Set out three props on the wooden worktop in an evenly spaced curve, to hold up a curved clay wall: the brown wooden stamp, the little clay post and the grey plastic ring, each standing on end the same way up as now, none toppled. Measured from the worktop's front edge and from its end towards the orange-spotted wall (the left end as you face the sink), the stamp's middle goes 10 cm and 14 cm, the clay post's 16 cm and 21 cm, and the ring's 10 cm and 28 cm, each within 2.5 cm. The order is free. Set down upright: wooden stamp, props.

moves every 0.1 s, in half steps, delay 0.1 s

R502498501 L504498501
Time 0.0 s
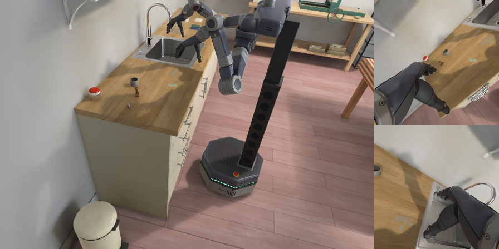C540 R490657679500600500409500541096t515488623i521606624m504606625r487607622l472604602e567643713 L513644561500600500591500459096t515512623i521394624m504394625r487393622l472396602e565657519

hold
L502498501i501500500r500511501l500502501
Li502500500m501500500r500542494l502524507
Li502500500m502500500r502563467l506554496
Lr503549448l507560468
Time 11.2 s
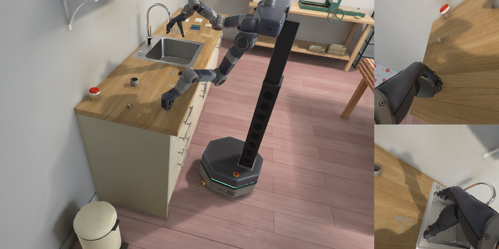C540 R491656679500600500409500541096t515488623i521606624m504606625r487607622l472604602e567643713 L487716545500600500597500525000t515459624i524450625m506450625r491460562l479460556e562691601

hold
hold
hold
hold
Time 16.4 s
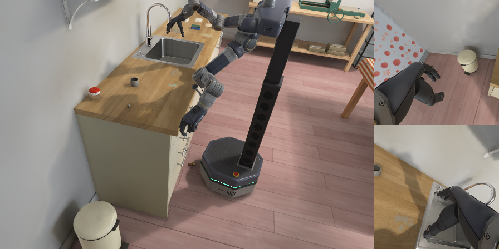C540 R490656679500600500409500541096t515488623i521606624m504606625r487607622l472604602e567643713 L516696474500600501579499562038t515479624i524427626m506427625r490460566l478461559e534670558

R512502499500498500500
R526504495498494501500
R543510492498490501500
R559516489496486501500
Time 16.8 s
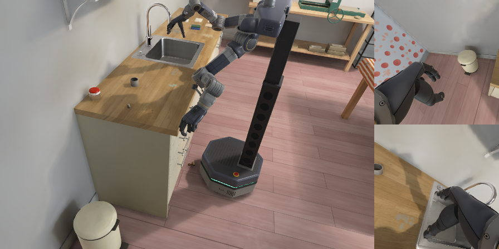C540 R493657678500600499408501539096t515488623i521606624m504606625r487607622l472604602e568645714 L515696474500600500579500562038t515479624i524427626m506427625r490460566l478461559e534670558

R575520485496480501500
R584524482496478501500e541544528
R588526481496476501500
R590526480496476499500
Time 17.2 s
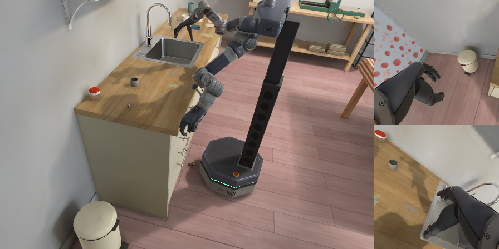C540 R508662674499600497403500526096t515488623i521606624m504606625r487607622l472604602e576654719 L516696474500600500579500562038t515479624i524427626m506427625r490460566l478461559e534670558

R590524480496476499500
R588524481496478499500
R578522483496480499500e547536511
R564518485496482499500e540528509
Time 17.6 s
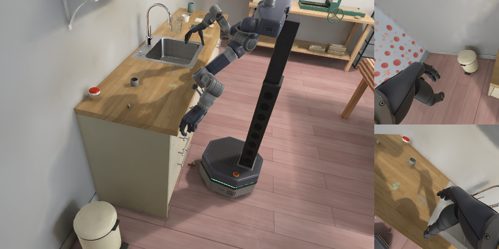C540 R529668669499600493400500506096t515488623i521606624m504606625r487607622l472604602e589667723 L516696474500600500579500562038t515479624i524427626m506427625r490460566l478461559e534670558

R545514491496488499500
R530508495498494501500
R516502497500496500500
hold
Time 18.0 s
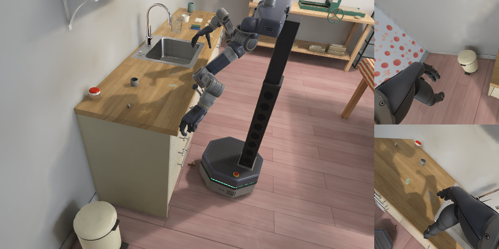C540 R538671667499600491400499498096t515488623i521606624m504606625r487607622l472604602e594671724 L516696474500600500579500562038t515479624i524427626m506427625r490460566l478461559e534670559

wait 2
R502500501
hold
Ri501500500r500492501l500499501
Ri502500500m501500500r500462496l502480507
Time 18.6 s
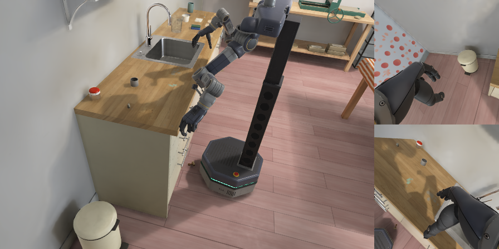C540 R538671667500600491400500498096t515488623i521606624m504606625r487606622l472604602e594670724 L516696474500600500579500562038t515479624i524427626m506427625r490460566l478461559e534670559

Rm502500500r502438471l505448498
Ri502500500m502500500r502448450l507438471
Rr503476452l505461452
Rl502488464
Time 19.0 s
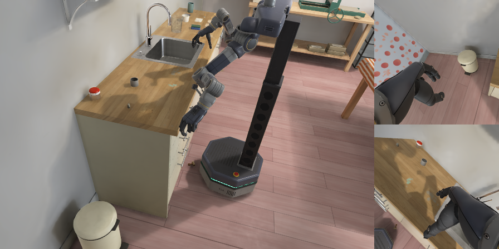C540 R538671667500600491400500498096t515488623i523605624m506606625r489544593l477550599e594670724 L516696474500600500579500562038t515479624i524427626m506427625r490460566l478461559e534670559

Rl500501484
Rr500500498
R504500501500498500500t500508501i500489501m500492500r500500499l500500497 L508498498500498500500
R506502498502494501500t500512501i500485501m500488500 L519498492500496500500
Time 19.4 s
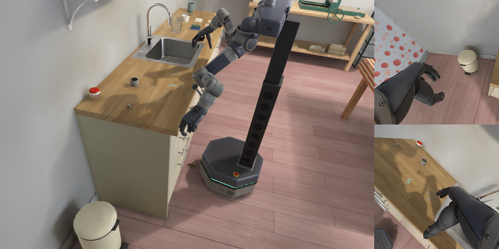C540 R538671667500600491400500498096t515488623i524605625m506606625r490540567l478539561e594671724 L516696474500600500579500562038t515479624i524427626m506427625r490460566l478461559e534670558

R511508495503486503500t500513501i500487500m500488500 L533498486500492500500
R514514492506478505500t500512500i500489500m500488500 L551498481500488500500
R518520489508472506500t500513500i500488500m500488500 L562498476498486501500
R519524486509468508500t500512500i500488500m500488500 L566498475498486501500
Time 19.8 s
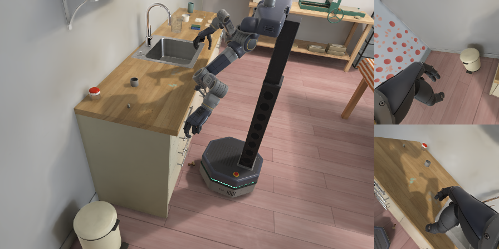C540 R539673665499600494401498487072t515503624i524588625m506592625r490540566l478539560e596672724 L522696471500600501575499566038t515479624i524427626m506427625r490460566l478461559e535670556

R521524486509466508500t500512500i500488500m500488500 L564500475500486500500e508494477
R521524486509466508500t500510500i500495500m500488500 L564500475500484500500
R519526486509466508500t500509500i500495500m500495500e533510507 L563498473500484500500
R519526486509464508500t500502500i500497500m500495500 L563498473500486500500
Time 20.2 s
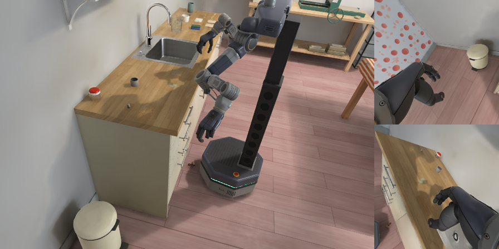C540 R543678662494600500407494463042t515518624i524574625m506576625r490540566l478539560e604676724 L536696465500600500567500574038t515479624i524427626m506427625r490460566l478461559e537670551

R521524488508464506500t500503500i500497500 L561498474500486500500
R521524488508466506500 L562498476500486500500
R521526486509466508500t500508499i499496499m500496499r500500498l501501498 L555498480500488500500
R521526486509466508500t500502500i500498500m500498500r499500500l501500500 L539498484500490500500
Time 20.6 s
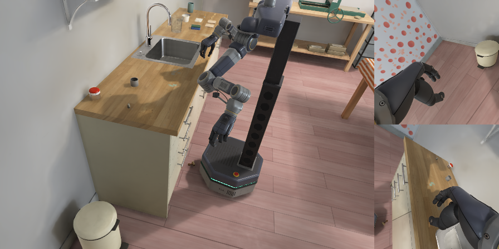C540 R547685659487599505423493436033t515523624i524570625m506571625r490540566l478539560e612678726 L551696458500600500557500582038t515479624i524427626m506427625r490460566l478461559e542669543

R519524488510466507500t500499500i500501500m501500500r500500501 L524498491
R518526489510466507500m500501500r500500501l500500501
R518526489509464508500m500501500
R518526489508464506500
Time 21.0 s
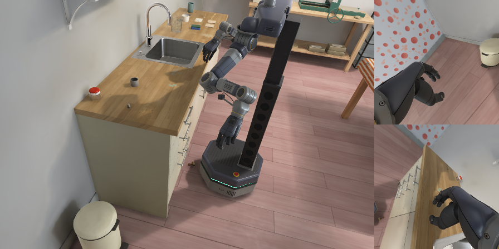C540 R550690656479598508444495418031t515524624i524570625m506570625r490540566l479539560e616678727 L555696457500600501555500584038t515479624i524427626m506427625r490460566l478461559e543668542

R518526489508466506500e506486515
R515526487509466508500e503486516
R514526490509466508500
R514528490509466508500
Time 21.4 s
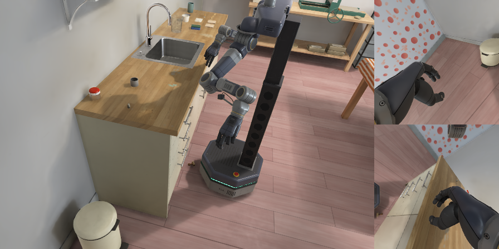C540 R552696653473596508465498407032t515523624i524571625m506570625r490540566l479539560e617676730 L554696457500600500555500584038t515479624i524427626m506427625r490460566l478461559e543668542

R514528490509466508500
R512528490509464508500
R509528489509464508500
R510528491510466507500
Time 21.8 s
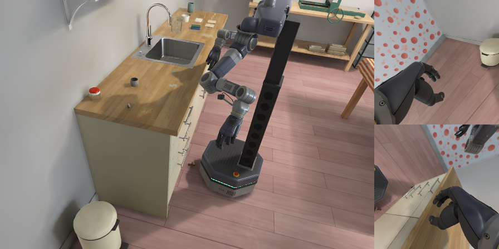C540 R554703650464593506494504400032t515523624i524571625m506570625r490540566l479539560e616672733 L554696457500600500555500584038t515479624i524427626m506427625r490460566l478461559e543668542

R510528491510466507500
R508528491508466506500
R508526491508466506500
R508526491508470506500
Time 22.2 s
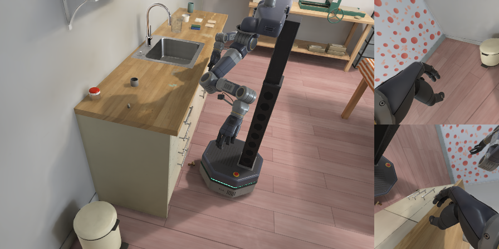C540 R555708648459591503517511402032t515523624i524571625m506570625r490540566l479539560e612670734 L554696457500600500555500584038t515479624i524427626m506427625r490460566l478461559e543668542

R507520494506476507500
R505512496504484505500
R504506499502492501500
hold
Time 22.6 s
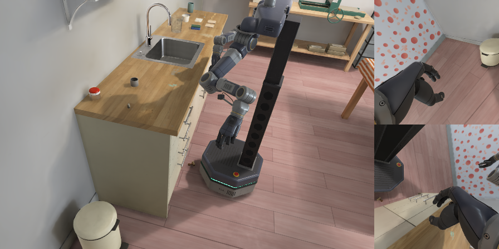C540 R556713646455589500534517408032t515523624i524571625m506570625r490540566l479539560e608668734 L554696457500600500555500584038t515479624i524427626m506427625r490460566l478461559e543668542

hold
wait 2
R504500501
R504498501
R504498501
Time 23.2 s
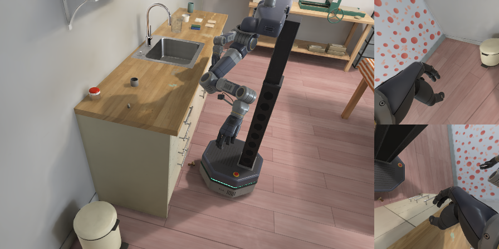C540 R556713646455589500535517408032t515523624i524571625m506570625r490540566l479539560e608668734 L554696457500600500555500584038t515479624i524427626m506427625r490460566l478461559e543668542

hold
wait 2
R502502501 L502502501
R502508501e501508502 L502508501e494506502
R502516501e499516502 L502516501e494514500
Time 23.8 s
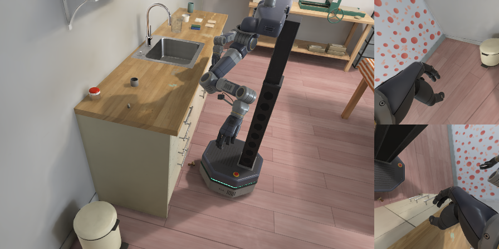C540 R557713646455589500535517408032t515523624i524571625m506570625r490540566l479539560e608669734 L554696457500600500555500584038t515479624i524427626m506427625r490460566l478461559e542669542

R502522501e498522501 L502520501e498522501
R502526501e500528500 L502524501e500528500
R502532501e500536500 L504532501e500534500
R502538501e500540500 L504538501e500540500
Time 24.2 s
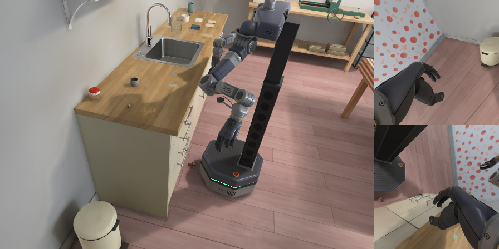C540 R557719646455589500535517408032t515523624i524571625m506570625r490540566l479539560e608675734 L554702457500600500555500584038t515479624i524427626m506427625r490460566l478461559e542675542

R502544501e502542499 L502542499e501542502
R502550501e504542499 L502548499e501544504
R502544499e502540499 L502544501e499542504
R502540499e500538500 L502540501e499540502
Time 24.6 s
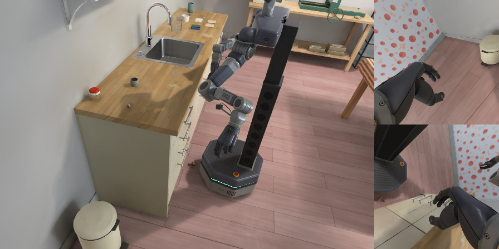C540 R557730646455589500535517408032t515523624i524571625m506570625r490540566l479539560e609684734 L555712456500600500555500584038t515479624i524427626m506427625r490460566l478461559e542684542

R502538501e500538500 L502536501e499540502
R502538501e501538502 L502536501e499540502
R502534501e498538501 L502534501e498538501
R502536501e500538500 L502536501e498540501
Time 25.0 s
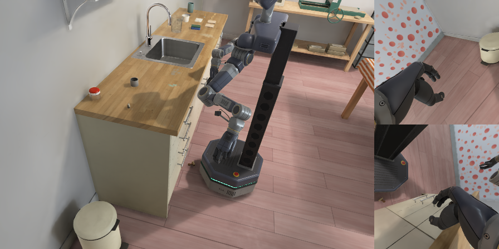C540 R556738646455589500535517408032t515523624i524571625m506570625r490540566l479539560e609693734 L554721457500600500555500584038t515479624i524427626m506427625r490460566l478461559e542693543

R502540501e500540500 L502538501e501540502
R502538501e500540500 L502538501e501540502
R502536501e498538501 L502536501e498540501
R502538499e500540500 L502538501e498540501
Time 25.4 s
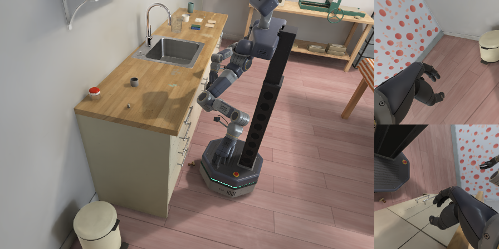C540 R557747646455589500535517408032t515523624i524571625m506570625r490540566l479539560e609702734 L554730457500600500555500584038t515479624i524427626m506427625r490460566l478461559e542702543

R502540499e500540500 L502538501e498540501
R502538501e500540500 L502538499e500540500
R502540501e500540500 L502540499e501542502
R502540501e500540500 L502538501e501540502
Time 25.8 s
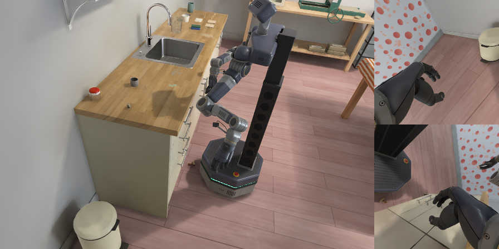C540 R557755646455589500535517408032t515523624i524571625m506570625r490540566l479539560e609709734 L554738457500600500555500584038t515479624i524427626m506427625r490460566l478461559e542709543

R502538501e500538500 L502538501e499540502
R502538501e500538500 L502536501e498538501
R502538499e500538500 L502538501e498540501
R502538499e500538500 L502536501e500540500
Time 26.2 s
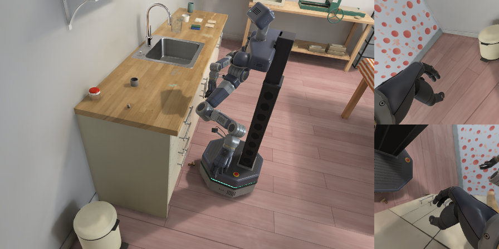C540 R557765646455589500535517408032t515523624i524571625m506570625r490540566l479539560e609719734 L555747457500600500555500584038t515479624i524427626m506427625r490460566l478461559e542720543

R502534501e498538501 L502534499e498538501
R502538501e500540500 L502536499e498540501
R502538501e500540500 L502538501e498540501
R502540499e500540500 L502540501e501542502
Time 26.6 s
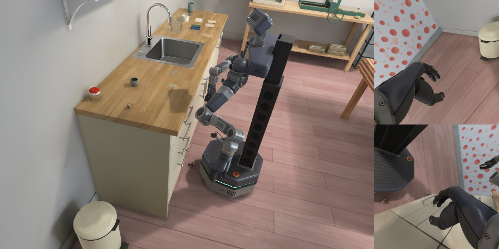C540 R557773646455589500535517408032t515523624i524571625m506570625r490540566l479539560e609728734 L554756457500600500555500584038t515479624i524427626m506427625r490460566l478461559e542728543

R502540499e500540500 L502538501e501540502
R502538501e500538500 L502536501e498540501
R501538502e500540500 L502538501e498540501
R501540502e500540500 L502540499e501542502
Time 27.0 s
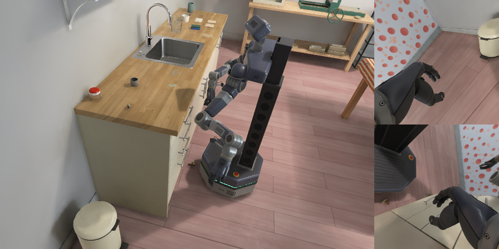C540 R557781646455589500535517408032t515523624i524571625m506570625r490540566l479539560e609735734 L555764457500600500555500584038t515479624i524427626m506427625r490460566l478461559e542735543

R502538499e500538500 L502538499e500540500
R502536499e500538500 L502536501e498538501
R502536501e500538500 L502536501e498538501
R502538501e500538500 L502536501e498540501
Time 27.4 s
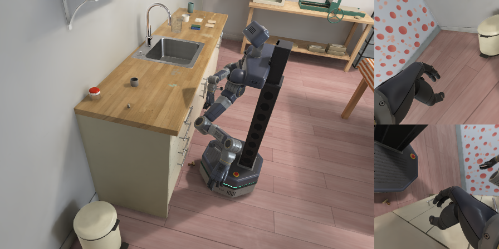C540 R557790646455589500535517408032t515523624i524571625m506570625r490540566l479539560e609744734 L555773457500600500555500584038t515479624i524427626m506427625r490460566l478461559e542744543

R502538501e500538500 L502536499e500540500
R502538499e500538500 L502538499e501540502
R502538499e500538500 L502538501e499538502
R502536499e498538501 L502534501e498538501
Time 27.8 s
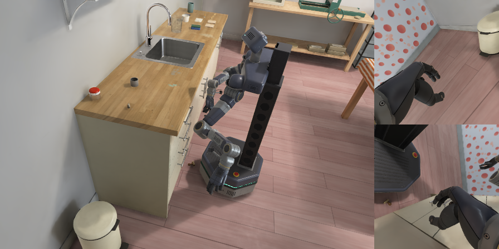C540 R557799646455589500535517408032t515523624i524571625m506570625r490540566l479539560e609754734 L555782457500600500555500584038t515479624i524427626m506427625r490460566l478461559e542754543

R501538502e500540500 L500536500e498540501
R501538502e500540500 L502538499e499540502
R502536501e500538500 L502536501e498538501
R502530499e496536501 L502528501e498536499
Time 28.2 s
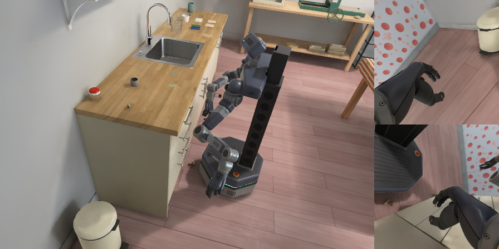C540 R557807646455589500535517408032t515523624i524571625m506570625r490540566l479539560e609761734 L555790457500600500555500584038t515479624i524427626m506427625r490460566l478461559e542761542

R502522499e496532501 L501522502e498532499
R502516499e498522501 L502516499e498522501
R501510502e500510500 L502508499e500512500
Le500504500
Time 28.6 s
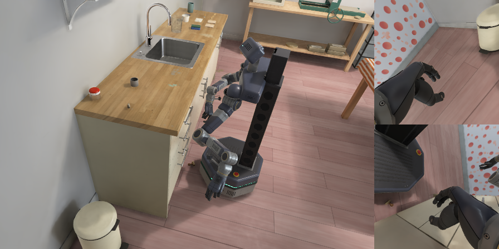C540 R557812646455589500535517408032t515523624i524571625m506570625r490540566l479539560e608768734 L555795457500600500555500584038t515479624i524427626m506427625r490460566l478461559e542767542

hold
R502502499
hold
hold
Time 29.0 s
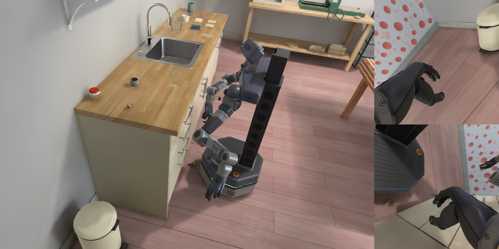C540 R557813646455589500535518408032t515523624i524571625m506570625r490540566l479539560e608768734 L555796457500600500555500584038t515479624i524427626m506427625r490460566l478461559e542768542

hold
R502504501 L502506499
R502514501e501514502 L502514499e499516502
R500526500e500528500 L502524501e499528502
R500534500e500536500 L501532502e499536502
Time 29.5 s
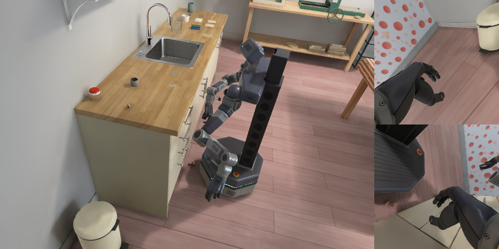C540 R557815646455589500535518408032t515523624i524571625m506570625r490540566l479539560e608771734 L555798456500600500555500584038t515479624i524427626m506427625r490460566l478461559e542771542

R502540501e502538499 L500540500e499540502
R502548501e504542501 L502550499e501546504
R502548499e502542499 L502548501e501546504
R502542499e500540500 L502540501e499542502
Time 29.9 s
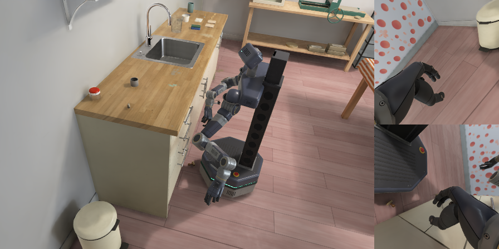C540 R557825646455589500535517408032t515523624i524571625m506570625r490540566l479539560e609780734 L555808456500600500555500584038t515479624i524427626m506427625r490460566l478461559e542780542

R501538502e500540500 L501536502e499540502
R501538502e500540500 L501538502e499540502
R502538499e500540500 L502538499e498540501
R502540499e500540500 L502538499500498500500e500540500
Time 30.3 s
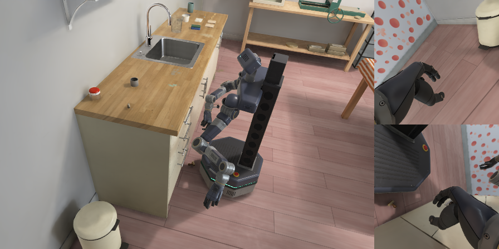C540 R557834646455589500535517408032t515523624i524571625m506570625r490540566l479539560e609789734 L555817457500600500555500584038t515479624i524427626m506427625r490460566l478461559e542789543

R500538500e500538500 L502536499e500540500
R501536502e500538500 L501536502e500538500
R502538501e501538502 L502538501e500540500
R502538499e500538500 L502536501e500540500
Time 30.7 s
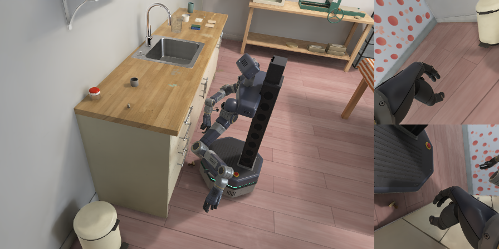C540 R557842646455589500535517408032t515523624i524571625m506570625r490540566l479539560e609796734 L555825457500600500554500584038t515479624i524427626m506427625r490460566l478461559e542796543

R500534500e498538501 L502534499e500538500
R500536500e500538500 L500536500e500538500
R502540501e500538500 L500538500e500538500
R502538501e501538502 L501538502e498538501
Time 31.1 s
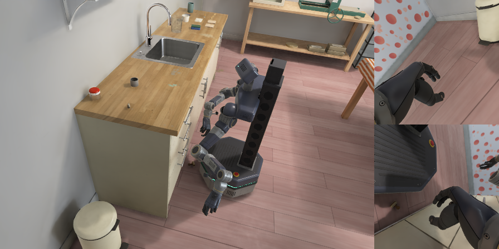C540 R557851646455589500535517408032t515523624i524571625m506570625r490540566l479539560e608806734 L555834457500600500554500584038t515479624i524427626m506427625r490460566l478461559e542807543

R500538500e500540500 L502540501e500540500
R500536500e500540500 L502536499e500540500
R502538499e500540500 L502536499e500540500
R502538499e500540500 L501536502e500540500
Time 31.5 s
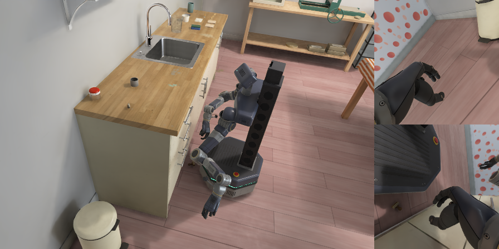C540 R557860646455589500535517408032t515523624i524571625m506570625r490540566l479539560e608815734 L555843457500600500554500584038t515479624i524427626m506427625r490460566l478461559e542815543

R500536500e500538500 L501536502e500538500
R501530502e499534502 L500530500e498534499
R501522502e497530503 L502522499e497528497
R502512499e498518501 L502510499e499516496
